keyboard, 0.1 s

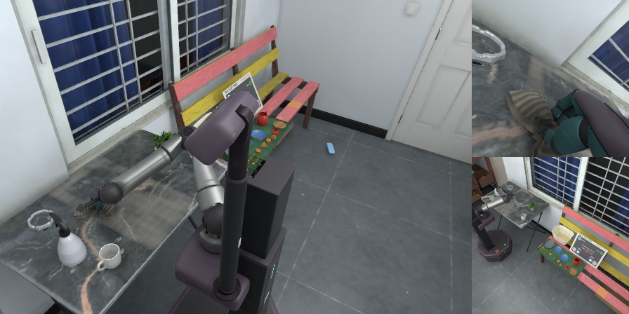R -494 1014 914, -12 98 13, -67 -18 72, 0, tips 23 41 122, 19 61 125, 3 49 126, -12 47 122, -27 49 109. Base. Camera 1771, 4 62 79, 100 -7 0

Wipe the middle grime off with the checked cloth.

> d12 w21 e2
